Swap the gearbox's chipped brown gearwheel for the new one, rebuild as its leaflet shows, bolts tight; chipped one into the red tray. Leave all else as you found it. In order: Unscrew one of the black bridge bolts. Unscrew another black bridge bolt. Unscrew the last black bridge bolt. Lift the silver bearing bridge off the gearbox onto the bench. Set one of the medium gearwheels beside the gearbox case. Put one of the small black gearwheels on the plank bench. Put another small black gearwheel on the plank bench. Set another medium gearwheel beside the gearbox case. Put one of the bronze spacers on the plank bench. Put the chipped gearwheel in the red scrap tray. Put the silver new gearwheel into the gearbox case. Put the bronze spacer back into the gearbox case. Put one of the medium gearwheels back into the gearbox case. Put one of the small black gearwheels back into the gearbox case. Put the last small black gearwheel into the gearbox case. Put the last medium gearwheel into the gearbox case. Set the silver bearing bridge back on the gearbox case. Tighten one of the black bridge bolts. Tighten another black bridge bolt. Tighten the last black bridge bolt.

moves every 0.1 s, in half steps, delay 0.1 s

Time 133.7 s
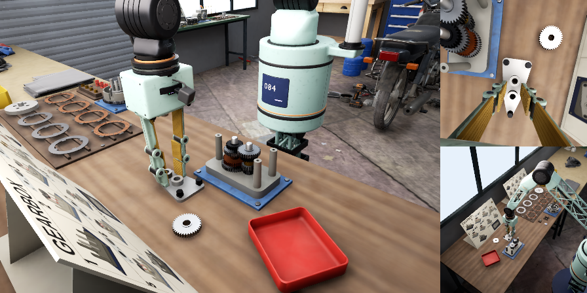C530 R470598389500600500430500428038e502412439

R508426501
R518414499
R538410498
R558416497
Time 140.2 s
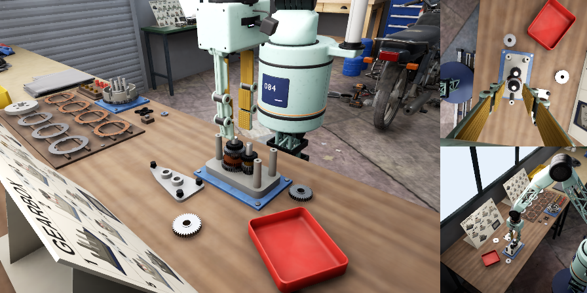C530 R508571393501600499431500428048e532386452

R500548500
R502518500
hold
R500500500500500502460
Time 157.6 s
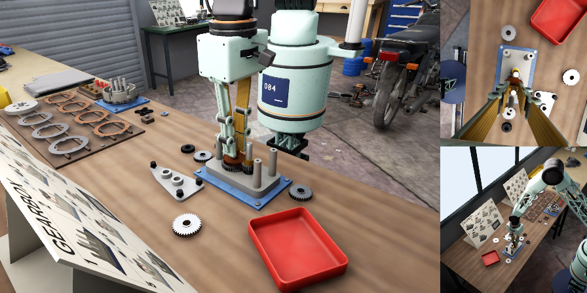C530 R507581393500600500431500428022e529393445

R498432478
R496450452
R493482418
R491504396
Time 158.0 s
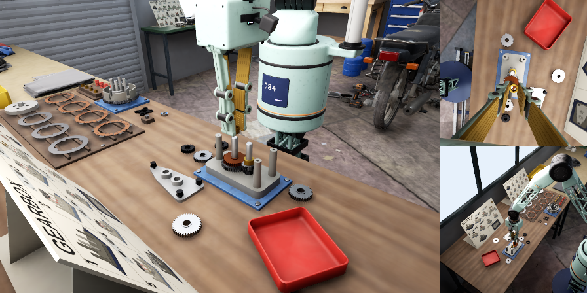C530 R507568389500600499431499428022e533386452

R490534388
R491556396
R494578412
R495594430
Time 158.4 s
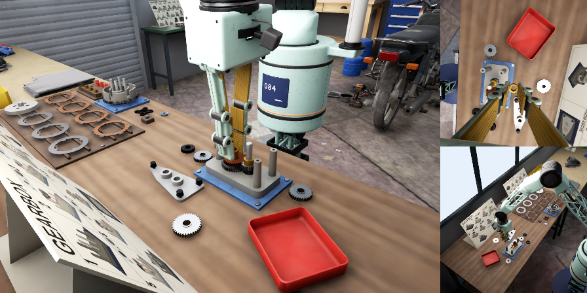C530 R505572368501600503431503428022e531398438

R497606454
R498604474
R498584490
R500558498494500501513
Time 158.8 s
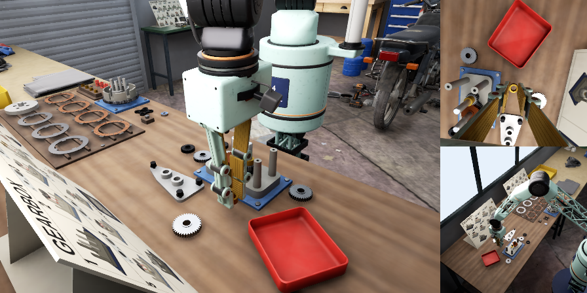C530 R504592358501600502431502428022e528414424

R500528502
hold
hold
R500502500
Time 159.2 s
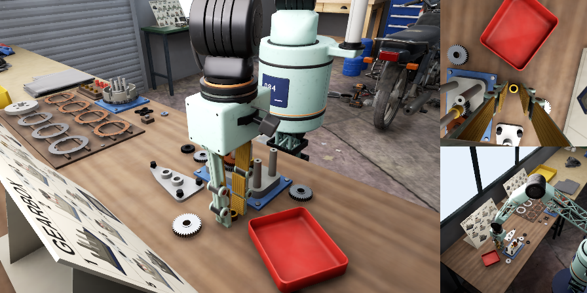C530 R504599357500600500431500428035e527418421

hold
hold
hold
R500486500
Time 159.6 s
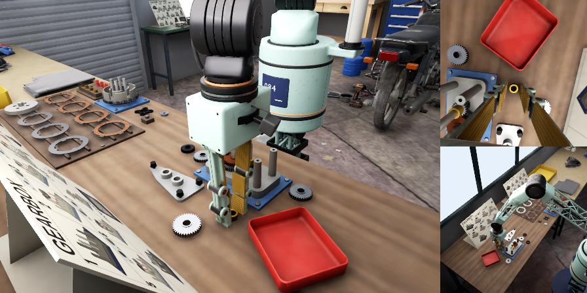C530 R504600357500600500431500428035e527418421

R500466500500500500532
R501430504
R500406512
R503394530
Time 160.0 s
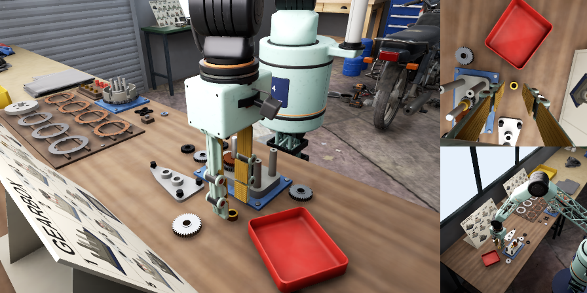C530 R504590358500600499431499428056e528414425

R504398550502500500500
R506418574
R508436596
R508464610
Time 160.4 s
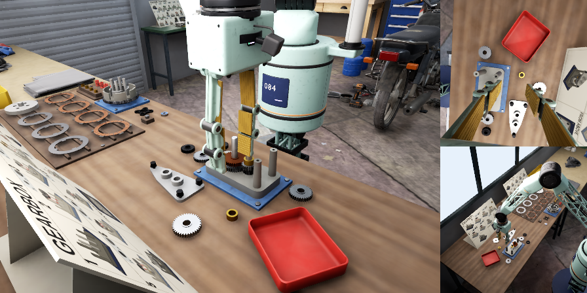C530 R505571370499600498431498428067e532397439

R508486612
R508512596
R505534570
R502566538
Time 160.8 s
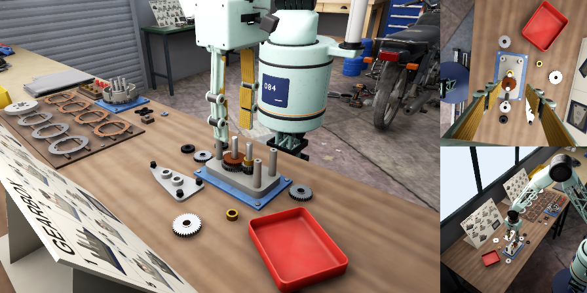C530 R507569390499600498431498428067e532386452

R500590514
R500590502
R500570500
R500536502
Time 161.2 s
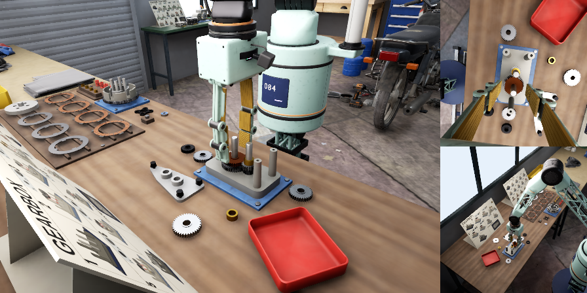C530 R507586393500600500431500428067e528395443

R500514500
hold
R500498500500500500460
R500500500500500500460
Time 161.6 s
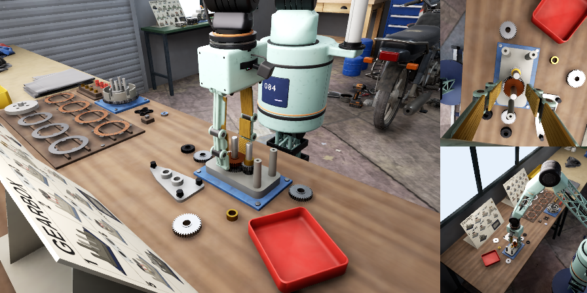C530 R507589393500600500431500428067e527398440

R500500500500500500460
hold
R500500500500500500460
R500500500500500500490
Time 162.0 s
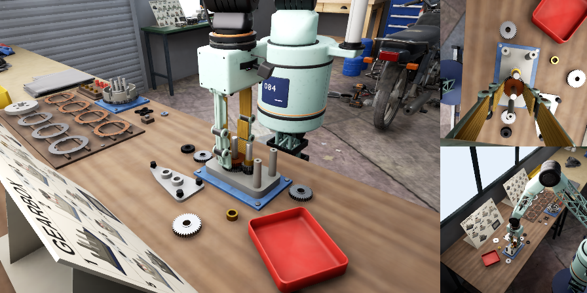C530 R507589393500600500431500428052e527398440

R500500500500500500490
R500500500500500500490
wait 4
R500472500
R500442500
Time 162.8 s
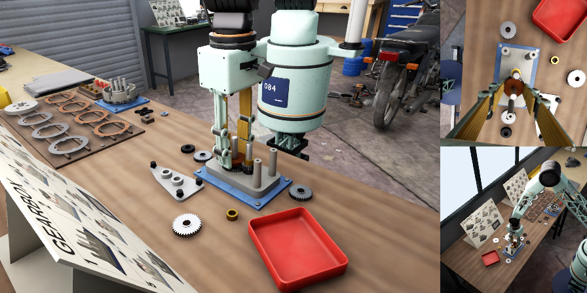C530 R507589393500600500431500428052e527398440

R500412502
R501406496
R510422476
R518446450
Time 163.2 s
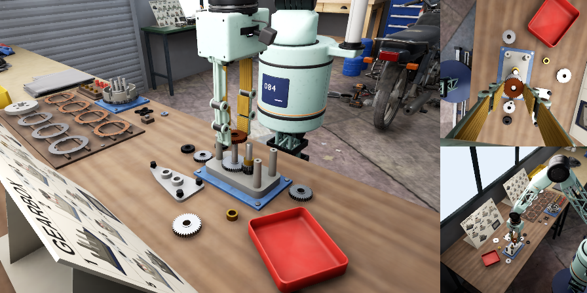C530 R507571393500600499431499428052e531388450

R529474420
R537486403
R541498392
R541506392
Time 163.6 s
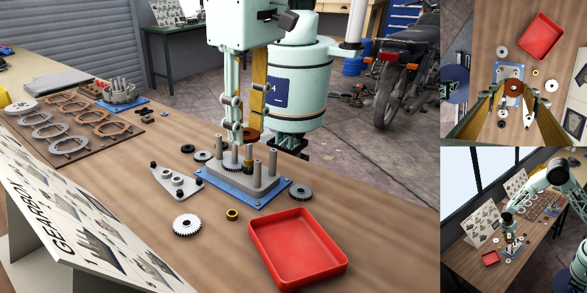C530 R514566376500600502431501428052e537389447

R541514392
R541522394
R539534394
R536544401
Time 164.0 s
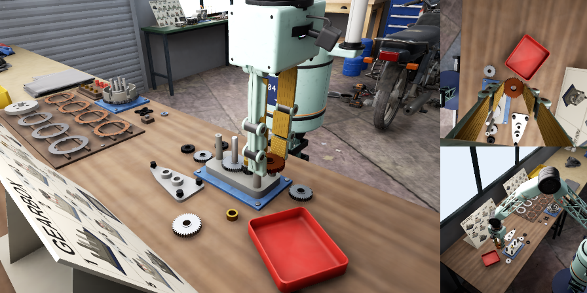C530 R522569354500600502431502428052e542399434

R534560409
R528574424
R520578450
R510566474
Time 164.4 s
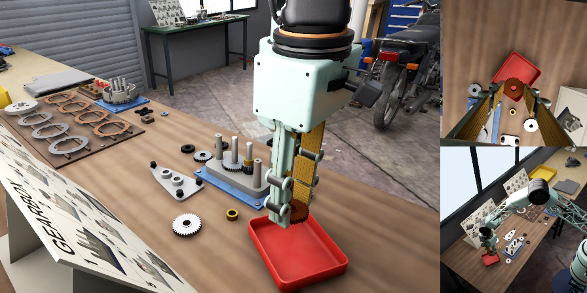C530 R528582337500600503431502428052e545414420

R503538491
hold
R498500502
hold
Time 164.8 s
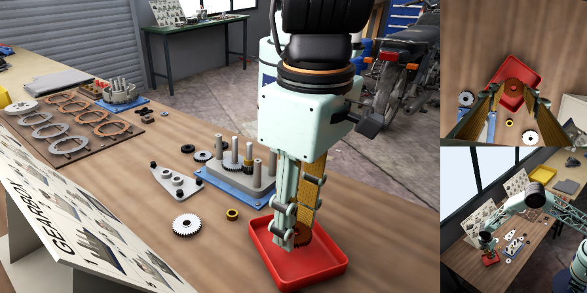C530 R529589335500600500431500428052e545420415

hold
hold
R502504502
R507512503
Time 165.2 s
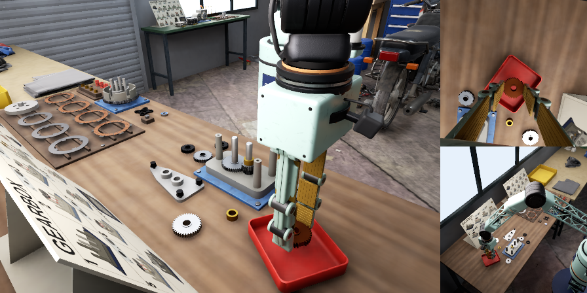C530 R529589335500600500431500428052e545419415

R504528501
R502540500
R500542500
R500532502500500500510
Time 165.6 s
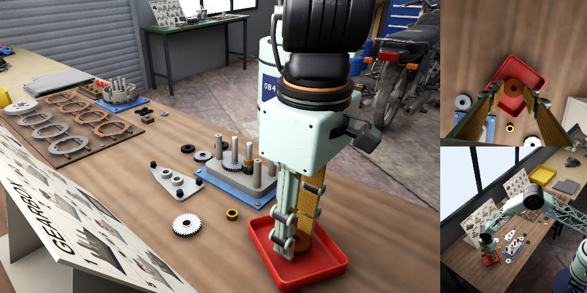C530 R530595335500600501431501428052e545422413

R500516500
R500506500
hold
hold
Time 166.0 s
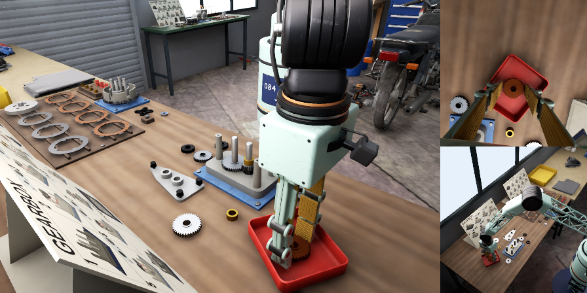C530 R530598335500600500431500428062e545425411

hold
hold
R500470500
R496442501500500500505
R481434505
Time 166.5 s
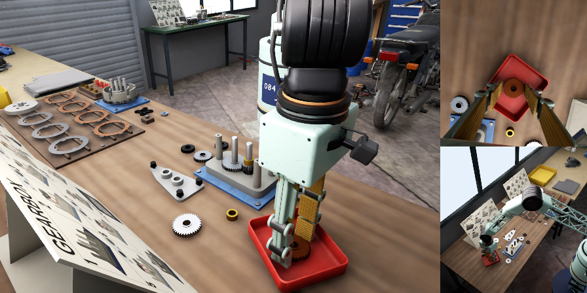C530 R530597335500600500431500428062e545424412

R460454513
R433474521
R413478528
R402490532
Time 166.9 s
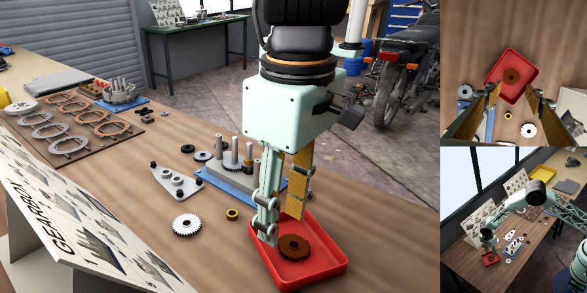C530 R522586338500600500431500428067e541417418

R398498533
R400502533
R400508533
R402518532
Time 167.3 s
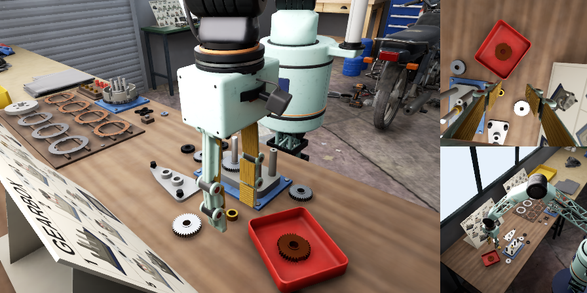C530 R502585344501600500431501428067e528416423

R408528529
R431538522
R458538513
R481524505
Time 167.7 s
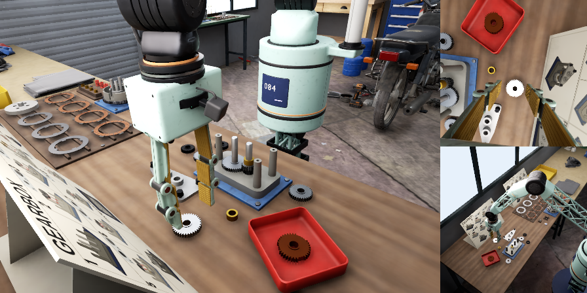C530 R484590351502600500431501428067e516420424

hold
hold
hold
R504510499
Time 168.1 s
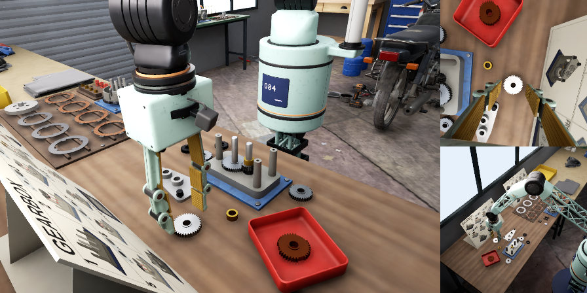C530 R481593351501600500431501428067e514422424

R506518499
R506528499
R502528500
R500520500
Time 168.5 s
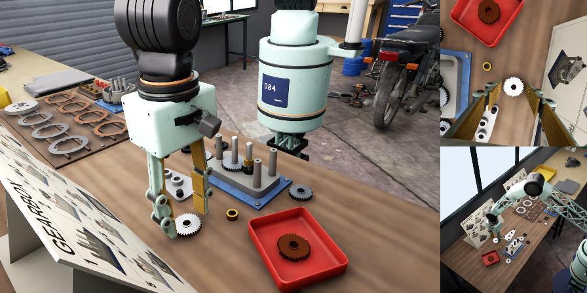C530 R482596351500600501431501428067e515424422

hold
hold
R500500500498500500460
R500500500500500500460
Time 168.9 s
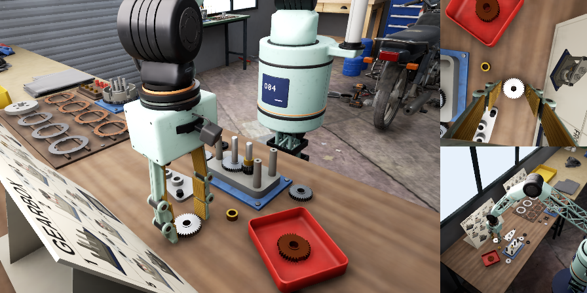C530 R482599351500600500431500428067e514425421

R500500500500500500460
R502500500500500500460
R500500500500500500460
R500500500500500500490
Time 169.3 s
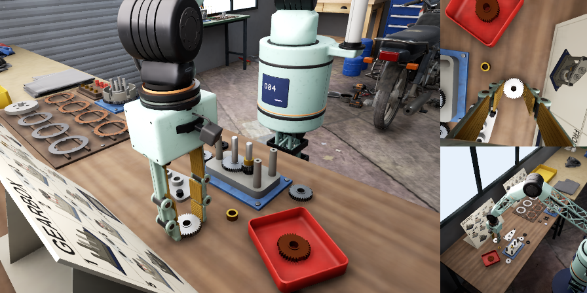C530 R482599351500600500431500428051e514425421

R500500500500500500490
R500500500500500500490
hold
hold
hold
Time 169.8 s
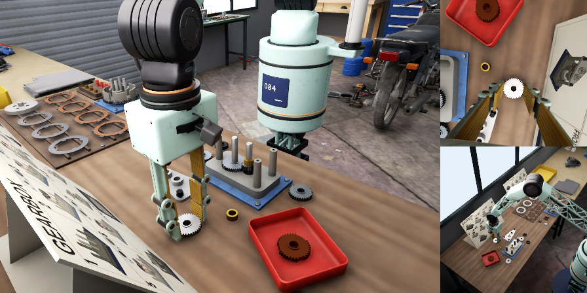C530 R482599351500600500431500428051e514425421

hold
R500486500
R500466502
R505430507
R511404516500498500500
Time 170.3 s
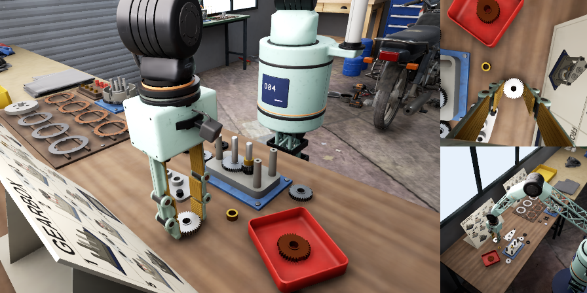C530 R482596351500600500431500428051e515423422

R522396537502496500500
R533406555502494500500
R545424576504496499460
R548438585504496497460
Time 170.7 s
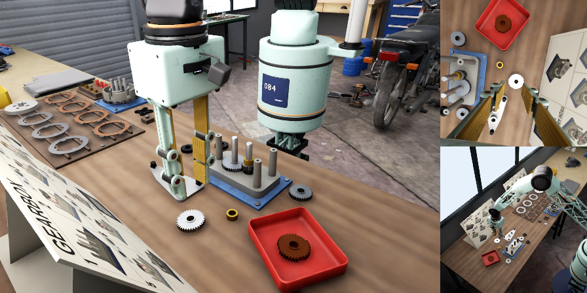C530 R486577358499600499433498426042e521407433

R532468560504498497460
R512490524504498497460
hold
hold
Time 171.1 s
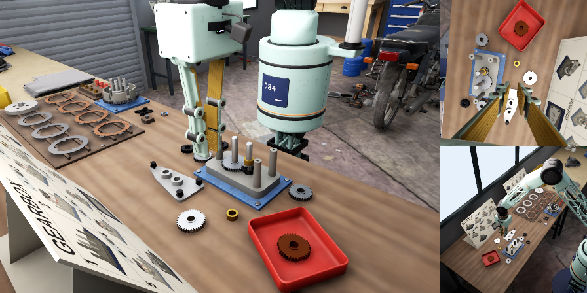C530 R493569369499600498434498425013e526396443

R491508485502502500540
R480522467502502500540
R469542448502502498540
R464558441500504498540
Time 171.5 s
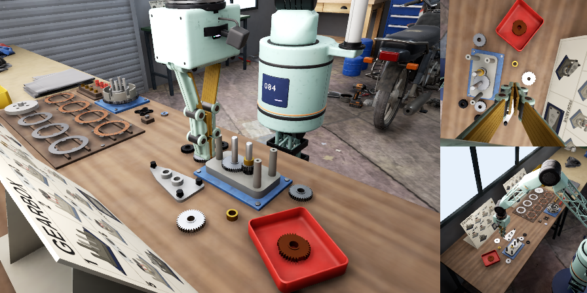C530 R491570366499600500433499425007e524399440

R467576447500504500540
R475586458498504502532
R486580474
R494562489496502503500
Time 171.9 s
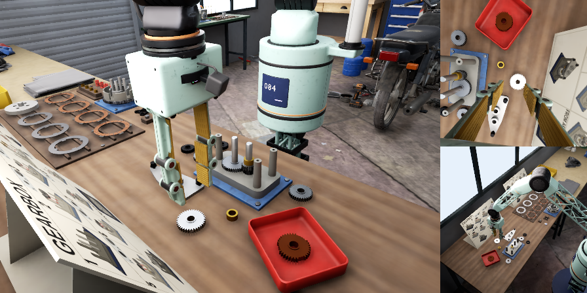C530 R485585356501600502432502427064e518414428

R499534496
R500514498
hold
hold
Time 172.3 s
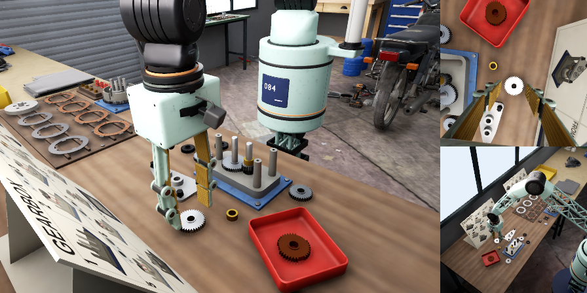C530 R484593354500600501431501428067e516420424

hold
hold
hold
R502500502
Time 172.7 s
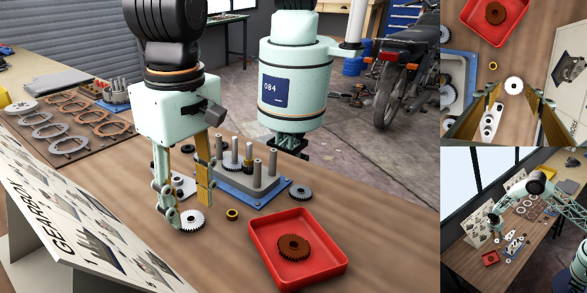C530 R484593354500600500431500428067e516420425

hold
hold
hold
R500508498
R499518496
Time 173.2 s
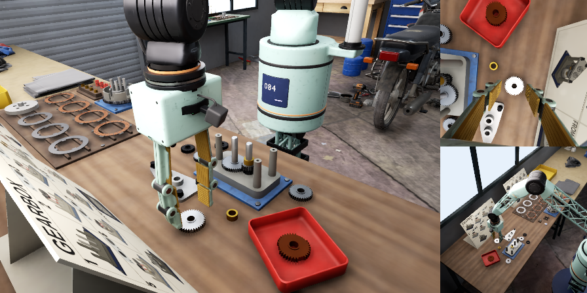C530 R484593354500600500431500428067e516419425

R500530498
R500530500
R500520500
hold
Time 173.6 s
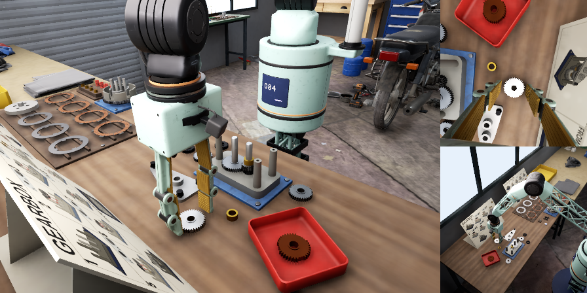C530 R484598354500600501431501428067e515423422

hold
R500500500498502500460
R500500500498502500460
R500500500500500500460
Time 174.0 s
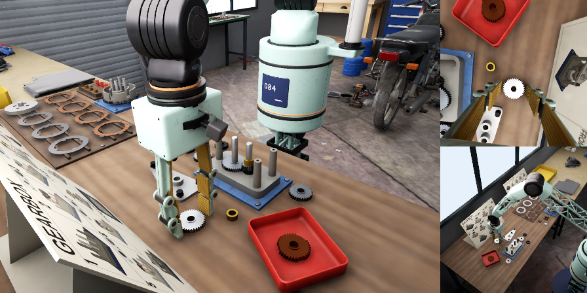C530 R484599354500600500431500428067e515423422

R500500500500498500460
R500500500500500500490
R500500500500500500490
R500500500500500500490
